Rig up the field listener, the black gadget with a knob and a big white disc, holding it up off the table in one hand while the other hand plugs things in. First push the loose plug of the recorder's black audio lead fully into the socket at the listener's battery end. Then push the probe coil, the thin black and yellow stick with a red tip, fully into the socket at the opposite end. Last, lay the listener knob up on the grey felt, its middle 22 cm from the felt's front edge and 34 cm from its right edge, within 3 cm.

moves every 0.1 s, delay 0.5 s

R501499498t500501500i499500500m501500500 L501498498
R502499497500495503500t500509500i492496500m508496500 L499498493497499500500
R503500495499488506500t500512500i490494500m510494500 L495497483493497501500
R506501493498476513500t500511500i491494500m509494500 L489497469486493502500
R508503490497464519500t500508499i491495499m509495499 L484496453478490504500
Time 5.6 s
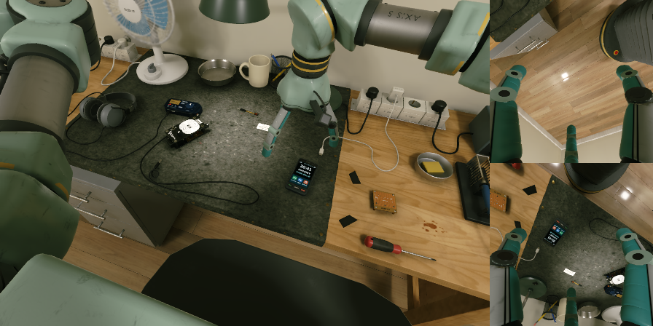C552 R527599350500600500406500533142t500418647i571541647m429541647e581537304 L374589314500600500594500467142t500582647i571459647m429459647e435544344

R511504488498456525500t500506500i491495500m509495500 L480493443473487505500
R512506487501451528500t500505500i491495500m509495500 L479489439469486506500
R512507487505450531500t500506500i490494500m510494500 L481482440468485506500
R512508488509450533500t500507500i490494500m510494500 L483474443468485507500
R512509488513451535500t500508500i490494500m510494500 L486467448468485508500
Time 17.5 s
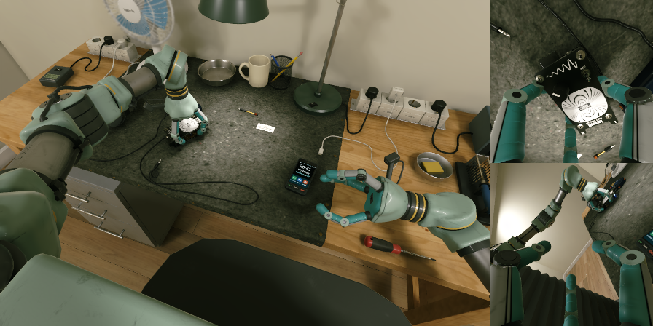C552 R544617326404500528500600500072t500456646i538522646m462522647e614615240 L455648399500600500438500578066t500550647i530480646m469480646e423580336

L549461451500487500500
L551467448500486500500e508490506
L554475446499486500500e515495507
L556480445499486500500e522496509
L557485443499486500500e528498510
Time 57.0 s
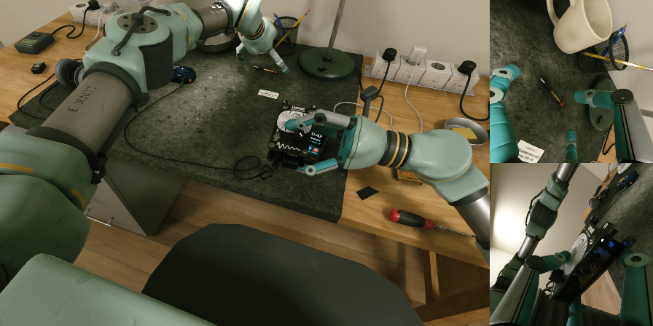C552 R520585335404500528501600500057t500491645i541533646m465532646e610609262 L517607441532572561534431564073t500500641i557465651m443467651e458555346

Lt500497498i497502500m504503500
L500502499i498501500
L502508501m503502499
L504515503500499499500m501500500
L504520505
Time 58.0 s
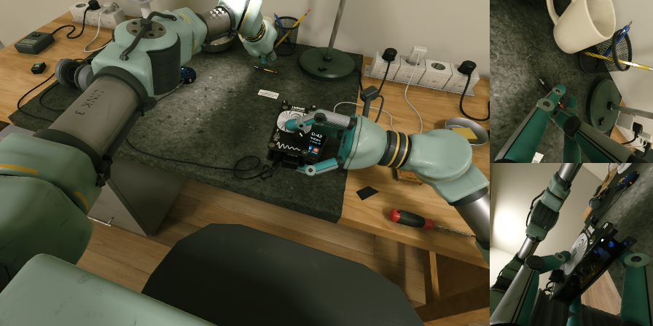C552 R520585335404501528501600500057t500491645i541533646m465532646e610609262 L518611443533572561533431564031t500466630i513488656m484491656e463559346

L488500485497500502500m499499500
L483498482494500504500m497498501
L478498477491500505500m496498501
L474498474488500506500
L471497471486500507500m496498501
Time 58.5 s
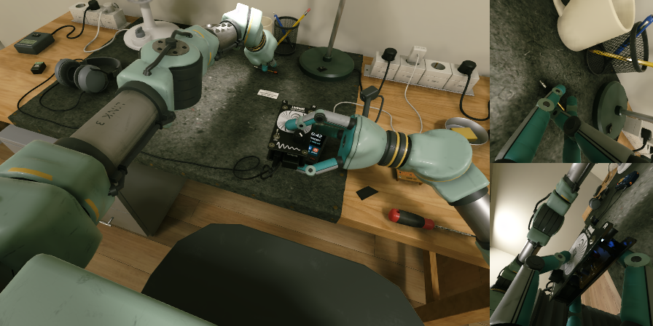C552 R519579331404500528501600500057t500491645i541533646m465532646e610603258 L517611440532572561533431564028t500466630i513488656m487494655e467557341

L470498469485500508500
L469498468485500508500m499499500
L470498468485500508500m499499500
L470498469485500507500
L474497472486500507500m501501499
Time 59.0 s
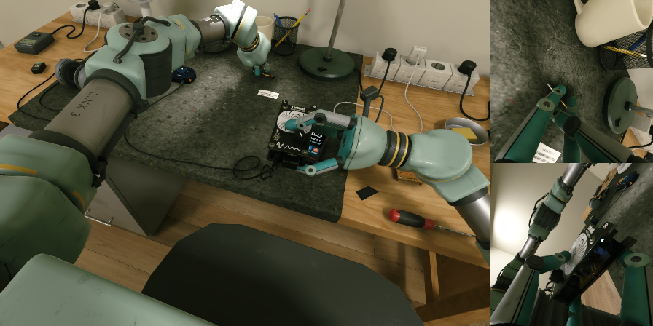C552 R520579331404500528501600500057t500491645i541533646m465532646e610603258 L509611432527581552537442572030t500466630i513488655m483492656e455552343

L478498477489500505500
L485494484492500504500
L491488491494500503500
L495485492492500504500
L497485489489500506500
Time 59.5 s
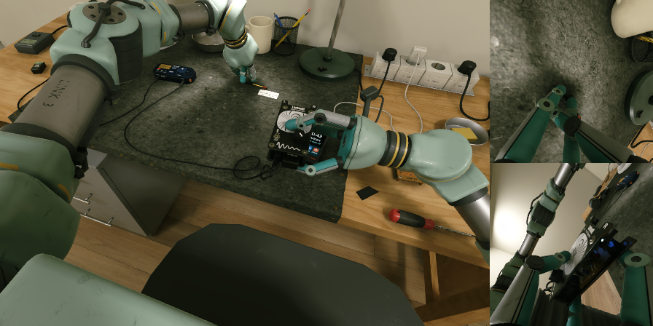C552 R520585335404501528501600500057t500491645i541533646m465532646e610609262 L498617424518592535542460581030t500466630i513488655m484492656e446551347

L496489483486500508500
L495493478484500508500
L495496479486500507500
L497497484
hold
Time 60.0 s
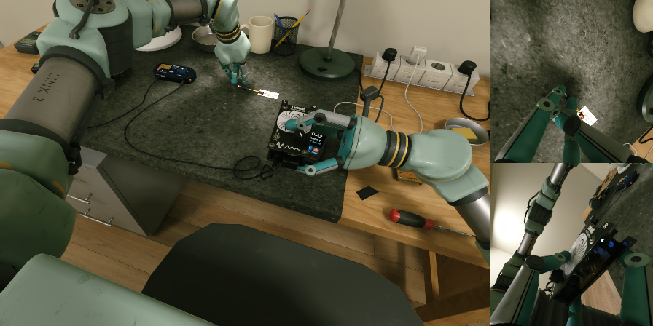C552 R520585335404501528501600500057t500491645i541533646m465532646e610609262 L495614421514595527544470585029t500466630i513488655m485492655e447548347

hold
hold
hold
hold
Lt500505505i503498501m497498501
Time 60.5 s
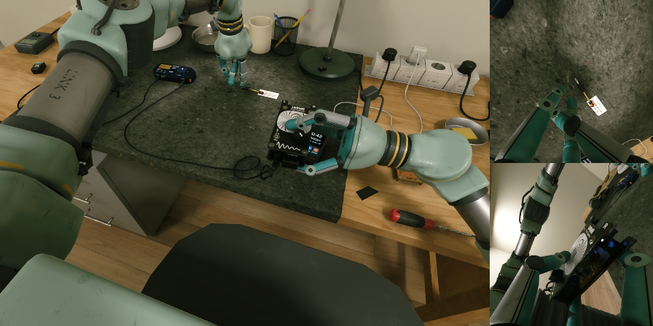C552 R520585335404500528501600500057t500491645i541533646m465532646e610609262 L493613414506599511546487588030t500466630i513488655m485492655e454546346

Lt500530519i518491502m483490502
Lt500561526i538481499m463478499
Lt500589518i545478494m452471492
Lt500588500i543479489m459475489
Lt500560493m475485491
hold
Lt500512494
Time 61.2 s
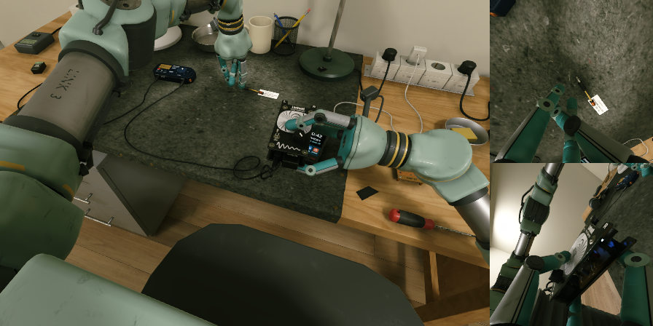C552 R520585335404501528501600500057t500491645i541533646m465532646e610609262 L493613414506599511545487588032t500481641i521483657m476487657e454546346

Lm498499499
L500499498t500495498i493504500m506504500
L501499498t500486500i490506500m510506500
L503500497t500487500i490506500m510505500
L505500496501500500500t500491499i491505499m509505499
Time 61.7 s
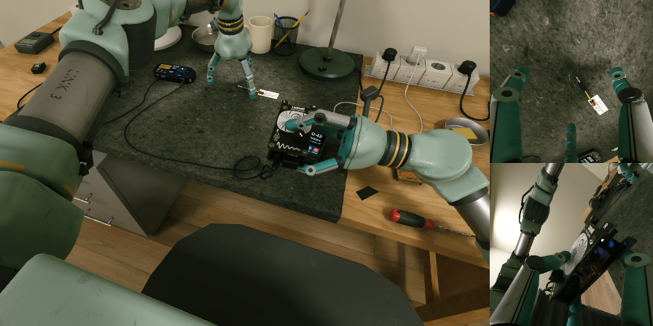C552 R520585335404501528501600500057t500491645i541533646m465532646e610609262 L493613414506599511545487588142t500577649i569460647m430460647e454546346

L507501496t500495499i490505499m509505499
L508501496502500500500t500496500i490506500m509505500
L509501496t500495500i489506500m510506500
L509501496t500494500i489507500m511506500
L509501497501499500500t500492500i489506500m510506500
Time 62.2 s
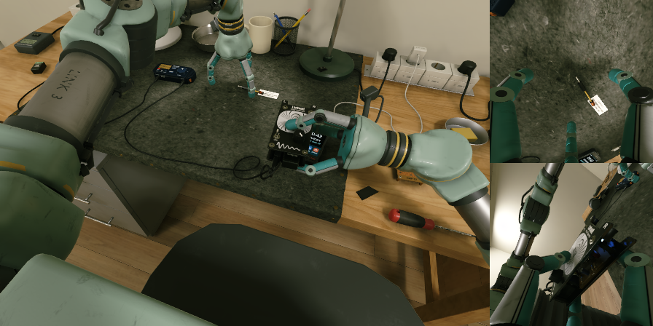C552 R520585335404501528501600500057t500491645i541533646m465532646e610609262 L494613414506599511545487588121t500568647i560466647m440465647e455546346

L509501497502499501500t500492500i489506496m510506498
L508501497t500491500i490506492m510506494
L508502496t500492500i489507487m510506490
L508501496501500500500t500492500i490506490m511507488
L509502496t500488494i490506494m510506492
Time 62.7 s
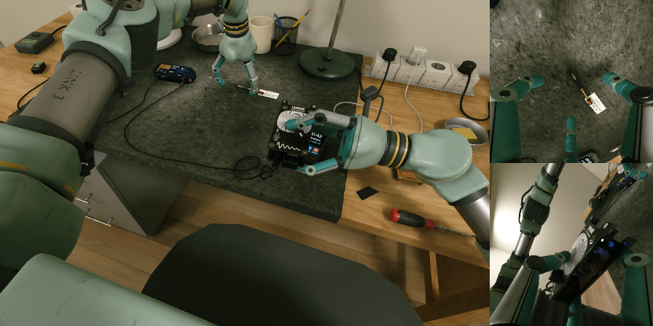C552 R520585335404501528501600500057t500491645i541533646m465532646e610609262 L497614414506599513545486588092t500559646i544475646m455474647e456547346

L509501496502500500500t500488491i491505498m510506496
L509501496t500489488i489506499m509505498
L508501496t500489491i495503500m510506499
L506500497501499500500t500491495i495503500m505503500
L504500497t500492498i497502500m505502500
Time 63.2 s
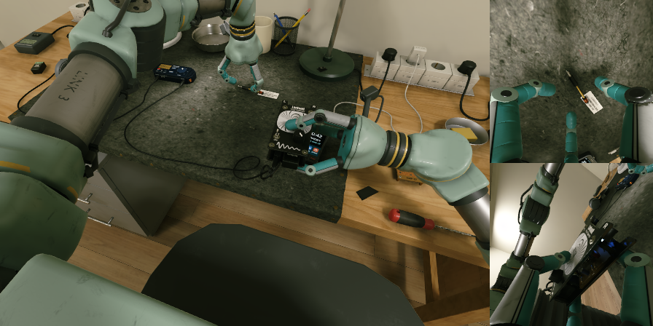C552 R520585335404500528501600500057t500491645i541533646m465532646e610609262 L501615413505599515545485588054t500544645i526485633m473485634e458547346

Lt500494500
Lt500495500
Lt500493500
hold
Lt500499499i499500499m501501499
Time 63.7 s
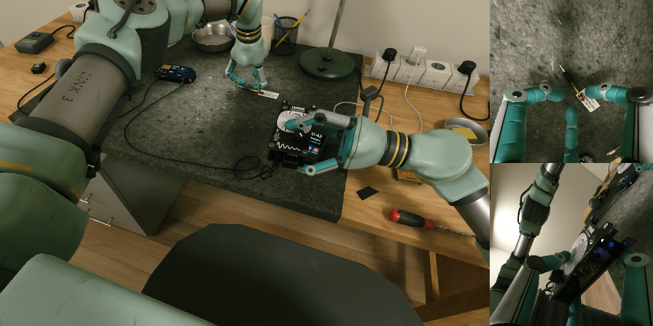C552 R520585335404500528501600500057t500491645i541533646m465532646e610609262 L504616413505599516545483588028t500528633i517490633m483491633e459547346

Lt500498498i496502497m504503497
L500501498t500498500i500499500m499500500
L500505499i501500501m499499501
L500511500500500499500
L500516501
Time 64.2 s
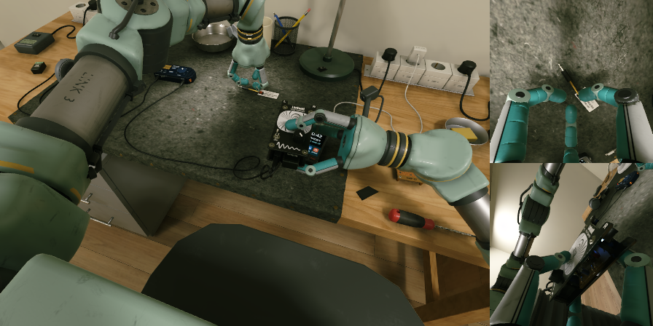C552 R520579331404500528501600500057t500491645i541533646m465532646e610603258 L504610409505599516544483588019t500519633i515492633m486491633e459542343

L501517502
L501516501
L501513500
L500509499
L499505499
